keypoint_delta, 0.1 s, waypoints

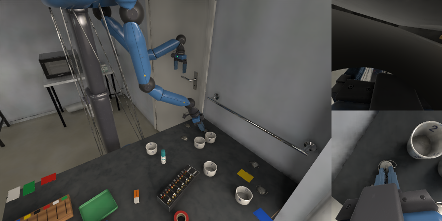R 250 767 934, 46 88 -10, -23 1 -97, 11. L 105 457 1298, 0 100 0, 58 0 -81, 94. Base. Camera 1534, -1 55 84, 100 2 0

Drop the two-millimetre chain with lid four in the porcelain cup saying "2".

R501498498497500496499500504 L500500500 B500500500
